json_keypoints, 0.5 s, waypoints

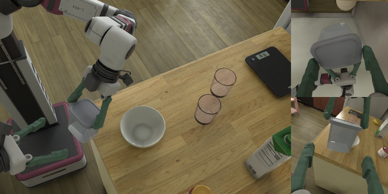R 483 151 211, -27 87 -40, 95 30 1, 100. L 453 255 238, 21 -56 -80, 93 37 -2, 92. Camera 836 235 888, -48 24 -84, 38 92 5
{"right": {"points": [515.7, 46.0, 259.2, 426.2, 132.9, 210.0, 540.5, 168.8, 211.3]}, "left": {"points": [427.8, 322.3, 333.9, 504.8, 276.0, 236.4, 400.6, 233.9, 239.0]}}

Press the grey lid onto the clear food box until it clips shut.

{"right": {"points": [522.4, 23.5, 270.5, 432.6, 110.2, 221.5, 546.8, 146.4, 222.7]}, "left": {"points": [399.6, 434.1, 318.5, 456.7, 425.5, 202.5, 392.9, 352.7, 217.8]}}
